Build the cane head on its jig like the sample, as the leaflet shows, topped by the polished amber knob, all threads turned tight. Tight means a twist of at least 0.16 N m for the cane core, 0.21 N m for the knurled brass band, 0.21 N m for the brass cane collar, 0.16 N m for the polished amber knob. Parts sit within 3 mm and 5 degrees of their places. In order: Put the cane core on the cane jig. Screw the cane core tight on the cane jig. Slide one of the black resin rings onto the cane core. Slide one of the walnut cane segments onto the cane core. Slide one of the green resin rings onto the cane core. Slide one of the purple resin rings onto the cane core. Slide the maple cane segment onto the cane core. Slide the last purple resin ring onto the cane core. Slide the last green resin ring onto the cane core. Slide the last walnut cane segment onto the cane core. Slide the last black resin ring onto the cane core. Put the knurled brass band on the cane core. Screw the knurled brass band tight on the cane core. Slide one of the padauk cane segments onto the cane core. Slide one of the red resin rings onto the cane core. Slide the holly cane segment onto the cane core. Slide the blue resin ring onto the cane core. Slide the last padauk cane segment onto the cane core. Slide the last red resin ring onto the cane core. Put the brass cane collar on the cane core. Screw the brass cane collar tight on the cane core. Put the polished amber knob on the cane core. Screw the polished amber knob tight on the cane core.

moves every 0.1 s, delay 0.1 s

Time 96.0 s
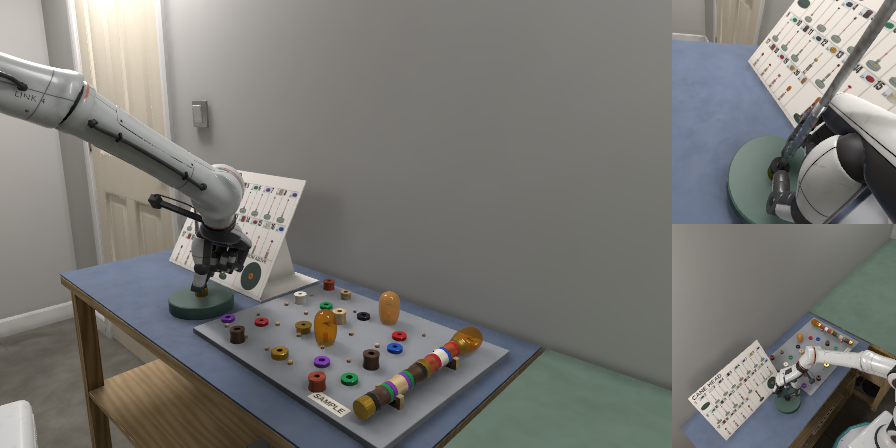C514 R426595495474596504504496600009t524544655i525586657m509564589r486560580l469559572e386488389

R499500499t500497500i500503500
Rt500496500i499503500
Rt500492500i499510499m500499506r500500504l500500503
Ri499510499m500499508r500498505l500498505
Rt500496500i499507500m500499508r500497510l501496506
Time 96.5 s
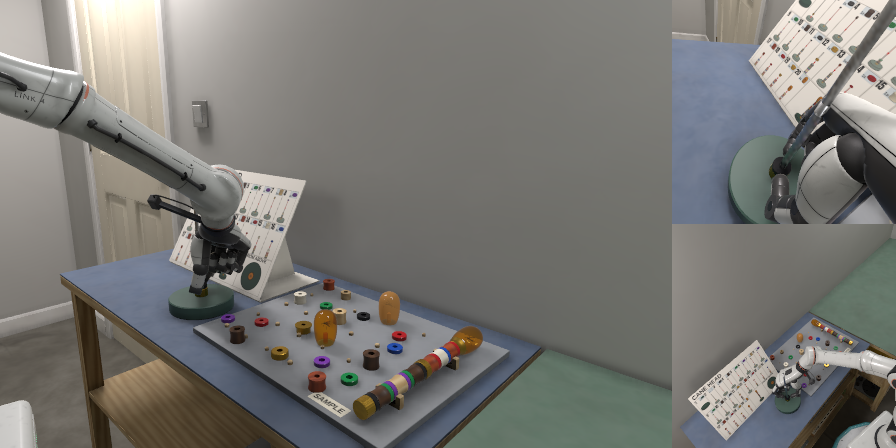C514 R425595495474597504503497600019t523538655i524594656m509563592r486560582l469559574e386488389

Rm499500509l501498507
Rm499499508r500500505l500500505
Rm500499506r500500503l500501504
Rm500500503r500500503
hold
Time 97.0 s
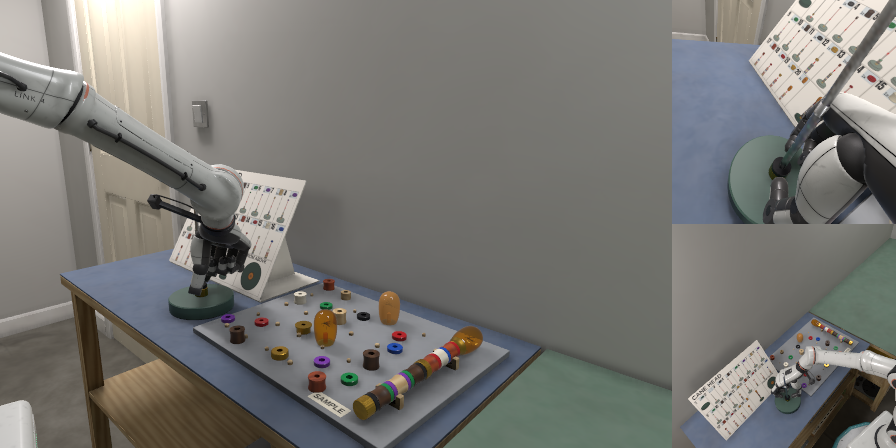C514 R425595495474597504503497600023t523536655i524598657m509562604r486558591l469557583e386488389

R505493499m500500501r500500502l501499501
R513482498l501499501
R524472495
R533468490
R540473481
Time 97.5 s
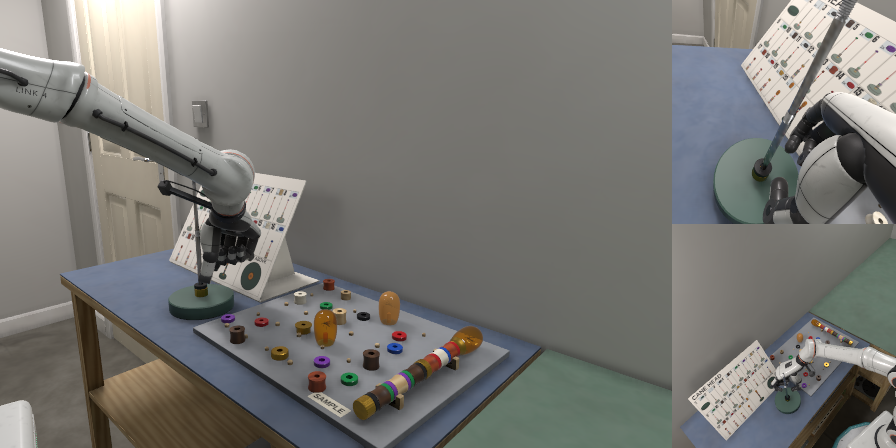C514 R433586494474597504503496600023t524536655i524598657m509562605r486557594l470556584e386488388

R544485470
R546494461
R547498457499500501500
R547500457
R546500457498500500500
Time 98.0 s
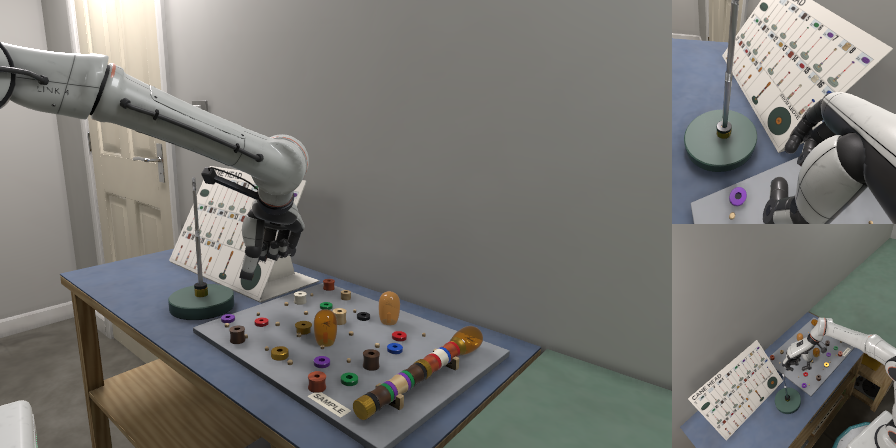C514 R458580476474596505504496600023t524536655i524598657m509562605r486557594l470556584e394490387

R547500457
R547500456498500500500
R548500456
R547500456498500500500
R547500456
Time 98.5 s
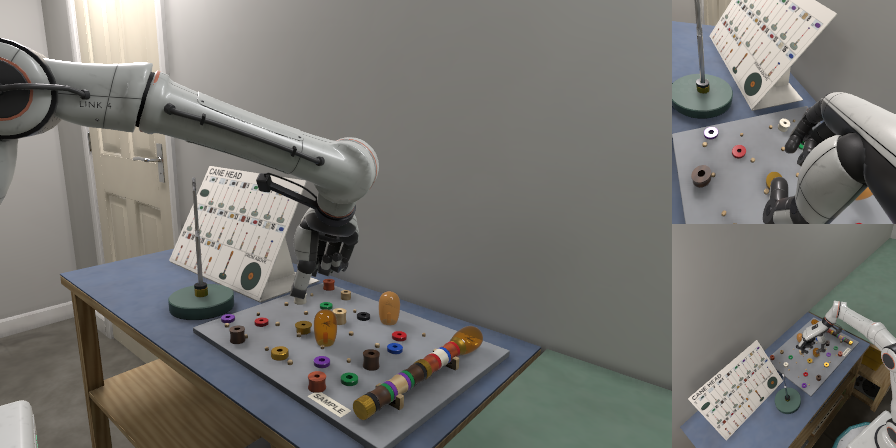C514 R485580453474597503504498600023t524536655i524598657m509562605r486557594l470556584e409495385

R547500457
R545503459498499500500
R540507463
R532516471
R519527482
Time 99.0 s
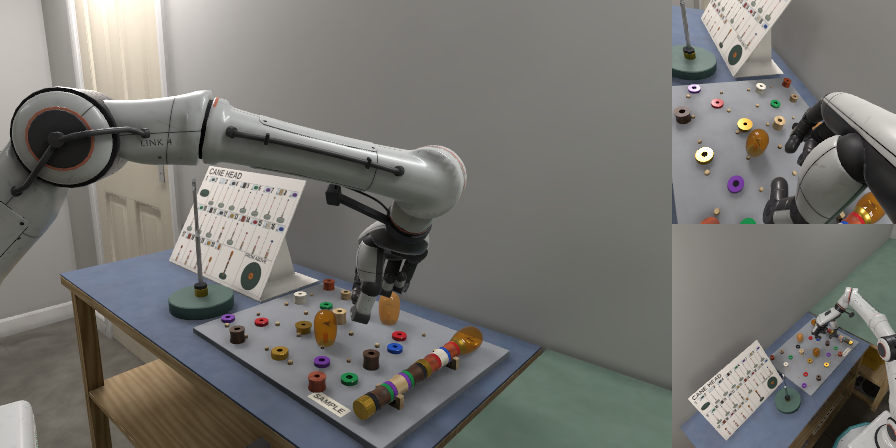C514 R510583432474597501503499600023t524536655i524598657m509562605r486557594l470556584e428507381

R509533491
R503531496
R500522499
R499509500
hold
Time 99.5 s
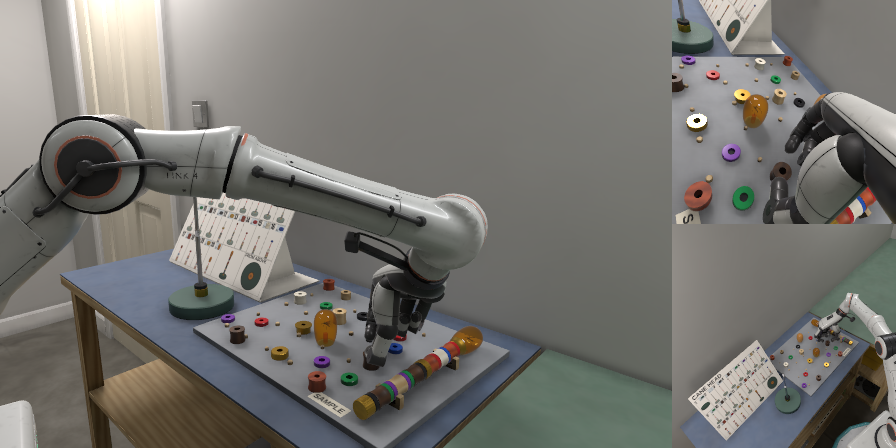C514 R514597428473596501503500600023t524536655i524598657m509562605r486557594l470556584e435514380

hold
hold
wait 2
R498499500
hold
hold
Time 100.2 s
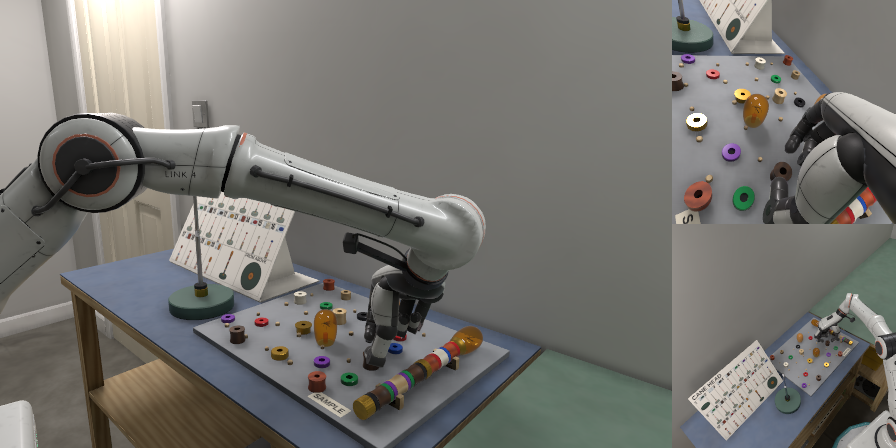C514 R514597429474597501503500600023t524536655i524598657m509562605r486557594l470556584e435514380

hold
R501504499t501505500i501495500
R502510498
R501511498i501494500
R500509499t500502500i500495500
Ri500495500
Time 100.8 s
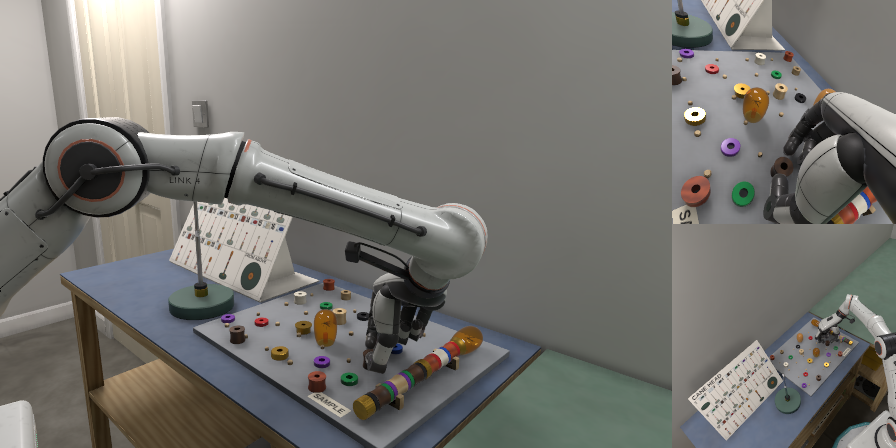C514 R515601428474597501503500600016t524540655i525593657m509562605r486557594l470556584e436515380

R499501500t500502500i500494500
Rt500503500i501494500
Rt500504500i500498500
Rt500501499i500498499
Rt501503498i501496497m500500497r500500497l500500498
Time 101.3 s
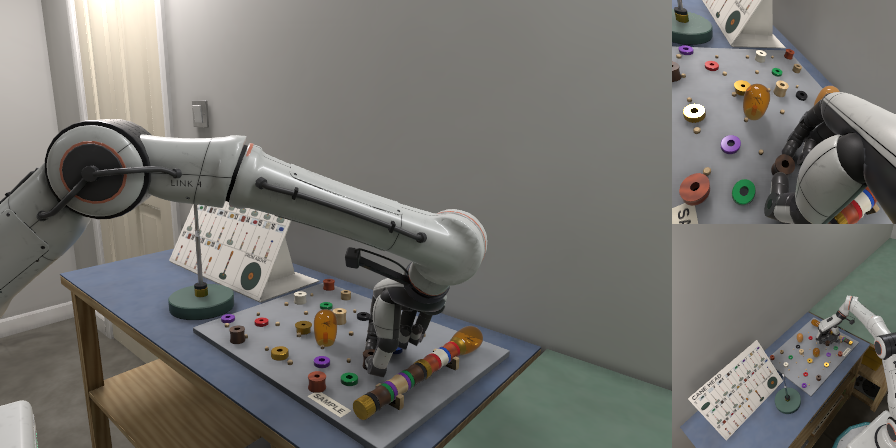C514 R515602428474597501503500600011t524542655i525587658m509562605r486557594l470556584e436515380

R499498499t500504497i501493496m500499495r500500496l501500496
R499493499i501494497r500500496l501501496
R498487500t501506498i501494498m500500495r500500496l501501496
R495476503m500500495r500500496l501501496
R491466508r500501496
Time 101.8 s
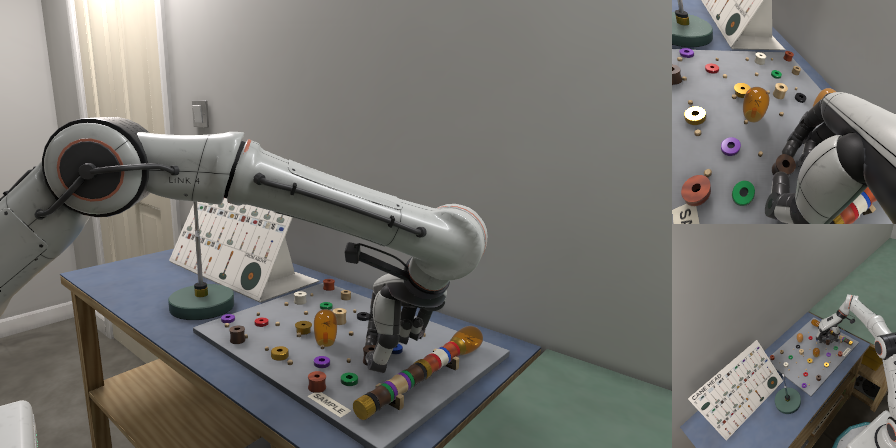C514 R514599428474597501503500600010t524542654i525586656m509561600r486557589l470556580e435515380

R480461517m500500496r500501496l500501497
R469462525m500500496r500501496l500501497
R463462531
R461462533m500501496r499501496l500501497
R460464533
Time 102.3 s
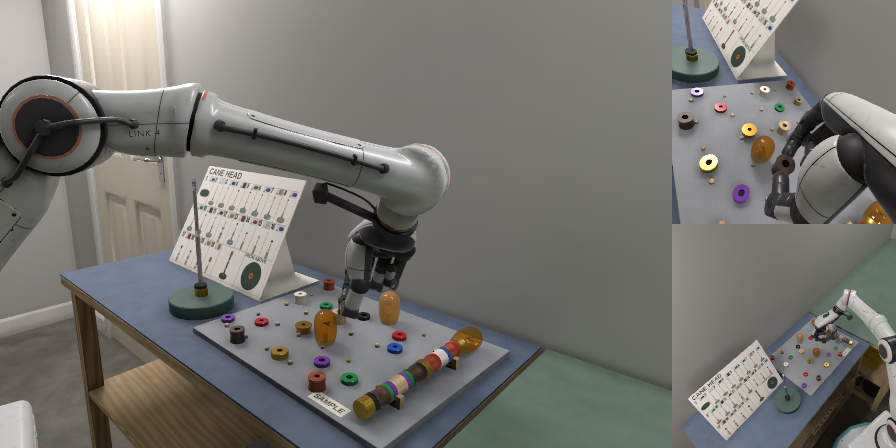C514 R502580438475597501503500600010t525543654i525586656m509561593r486558583l470558575e422503382

R461466532
R461465532m500502498r500502499l500501499
R461464532
R461465532
R461465532
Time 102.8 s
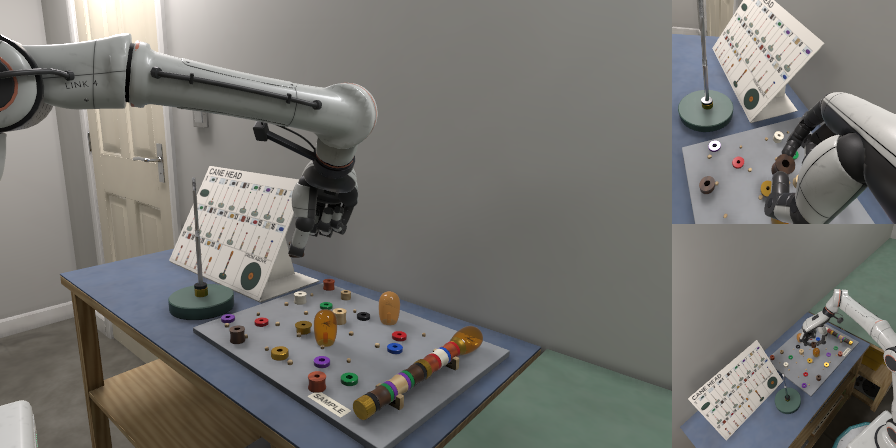C514 R480560456475597500503501600011t525543654i525586656m509564589r486560580l469560572e404493384

R461465532
R461465532
R460464532
R461464531
R462465531
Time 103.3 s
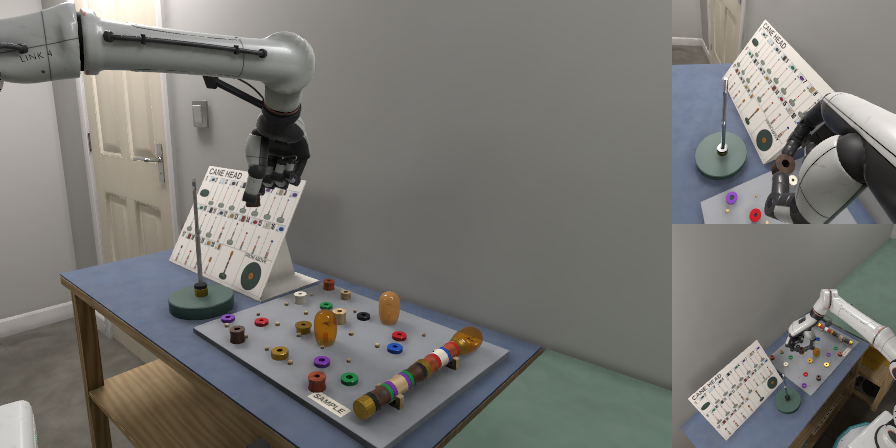C514 R457541474474597500503501600011t525543654i525586656m509564589r486560580l469560572e391489384

R462468532
R464479530
R466490527
R472500521
R480505516501501500500
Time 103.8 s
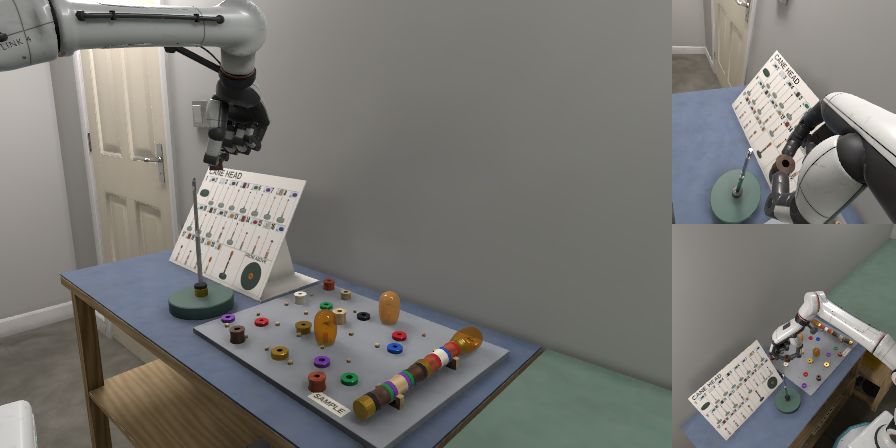C514 R436528491474597500503501600011t525543654i525586656m509564589r486560580l469560572e385487386

R490504508
hold
hold
hold
hold
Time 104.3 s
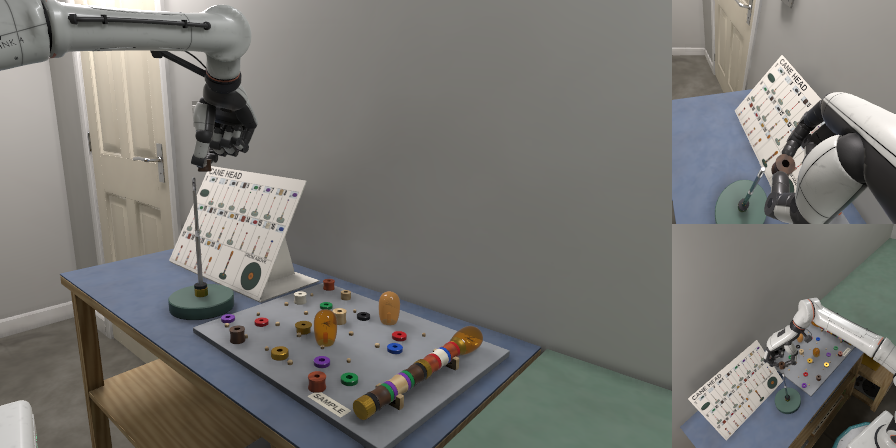C514 R430529495474597501504500600011t525543654i525586656m509564589r486560580l469560572e383487386

hold
R501500498
R501500497
hold
hold
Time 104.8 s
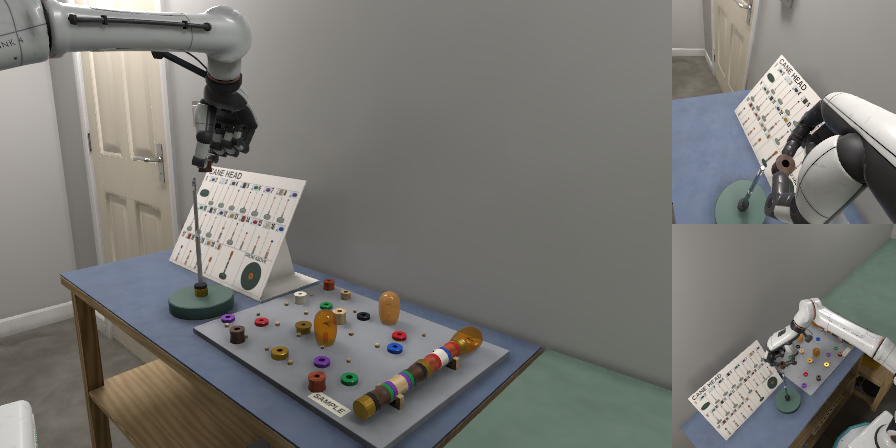C514 R431530495474597501504500600011t525543654i525586656m509564589r486560580l469560572e383487385

hold
R491500499
R484501499
R484502498
R489502498501500501500
R495503499
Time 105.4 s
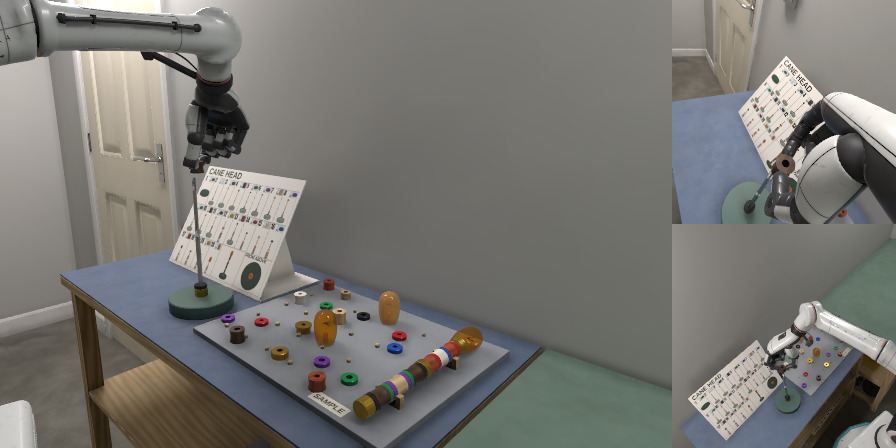C514 R426530495474597501504500600011t525543654i525586656m509564589r486560580l469560572e380486383

R499503499
R500504499
R500506498
R500513498
R500521499
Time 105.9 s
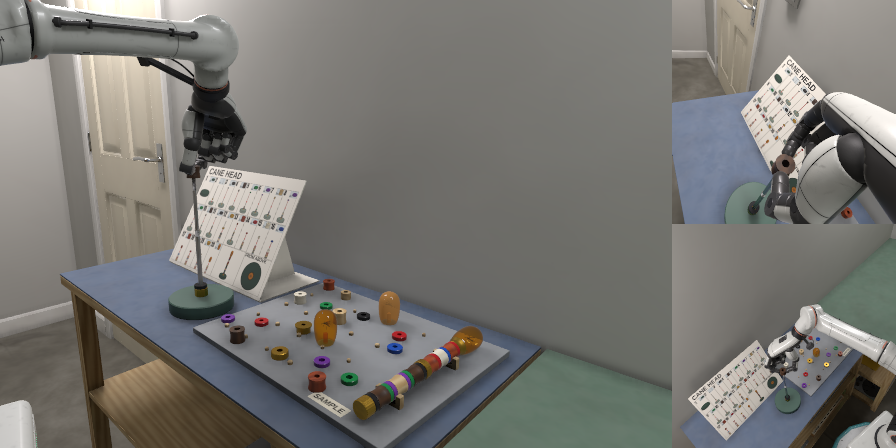C514 R425533495473596501504500600011t525543654i525586656m509564589r486560580l469560572e379486382

R499532499
R499541498
R500544498
R500546499
R500547499
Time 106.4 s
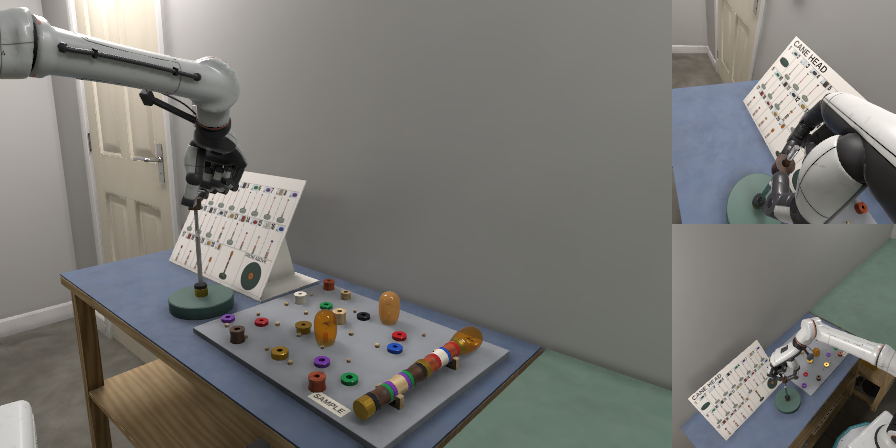C514 R425552495473596501504500600011t525543654i525586656m509564589r486560580l469560572e379486382

R500546498
R499547498
R499546498500500499500
R500543498
R500538498
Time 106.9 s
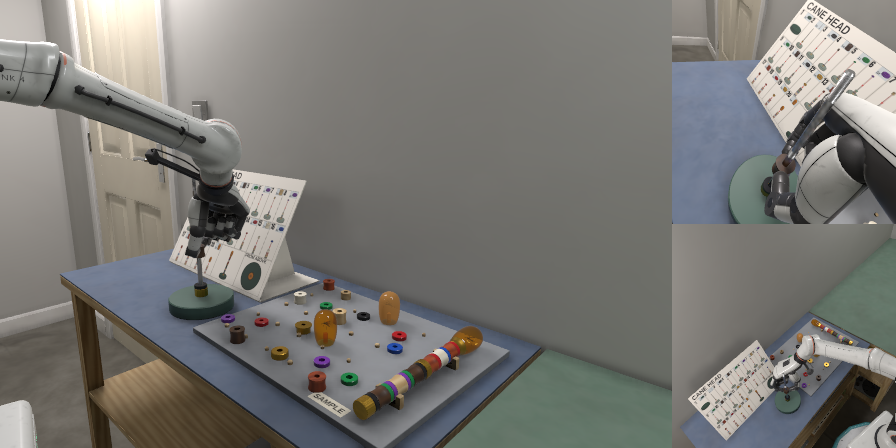C514 R425578495473596501504500600011t525543654i525586656m509564589r486560580l469560572e382487385

R500528498
R500518498
R500507498
hold
hold
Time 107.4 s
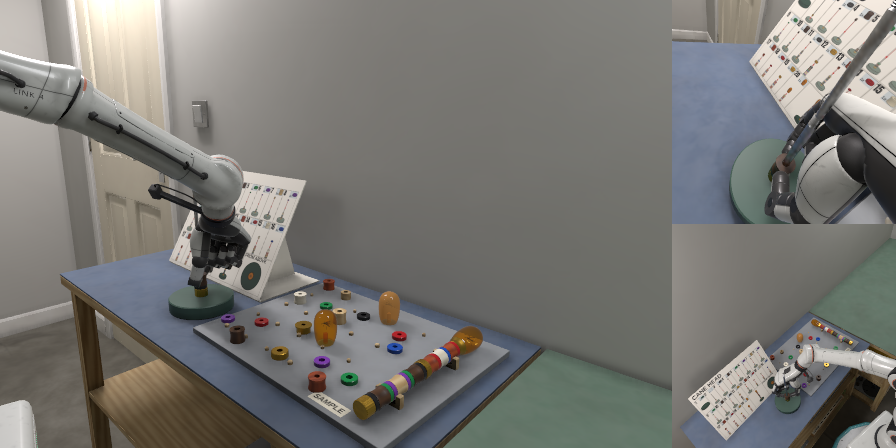C514 R425592495473596501504500600011t525543654i525586656m509564589r486560580l469560572e385488389

Rt500503500i500497499
Rt500499500i500499500
Ri500501500
Rt500498500i500501500
Rt500498500i500502500
Rt500497500i500502500
Rt499493500i499509499m500499506r500500504l501498504
Rt499496500m500497510r500498505l500498504
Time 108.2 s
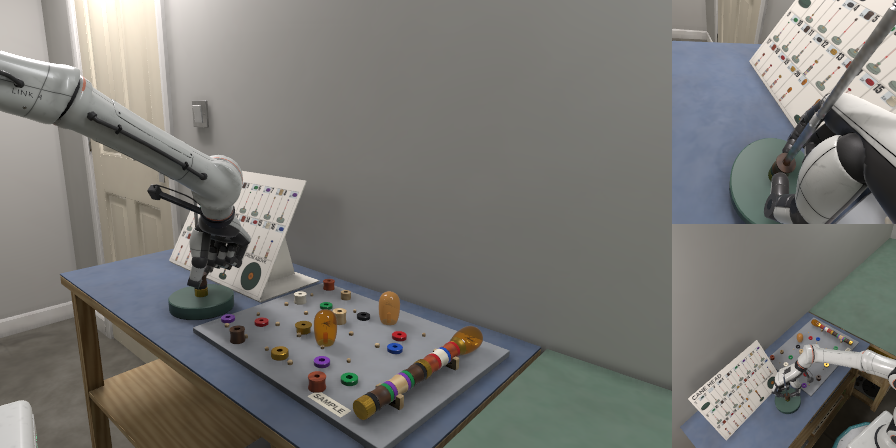C514 R425592494474596501504500600015t524541654i525590657m509564589r486560580l469560572e385488389

Ri499506500m500497511r500496506l501497508
Ri500501500m500500509r500498507l500499505
Rm500501507l500500504
Rr500500506l500500502
R504494499r500500503l501500502
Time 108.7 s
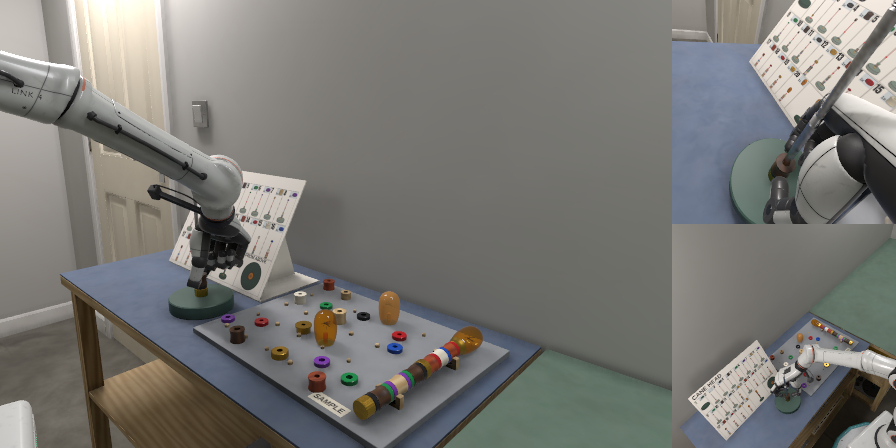C514 R425592494474596501504500600022t524536654i524597656m509562603r486557589l469557580e385488389

R514485498r500500503l501500502
R525478494l501500502
R533475487l500499502
R538479477
R539488465l500499501
